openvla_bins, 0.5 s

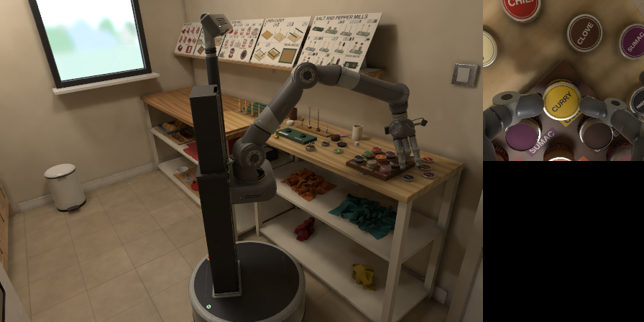R 718 -18 1404, 27 91 31, -20 37 -91, 38, tips 0 -33 158, 30 95 176, 0 28 161, -30 95 176. Base. Camera 675, -8 -90 -42

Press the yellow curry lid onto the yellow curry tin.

128 128 128 128 128 128 92 128 116 133 128 137 123 128 146 135 128 137 123 128 128 128
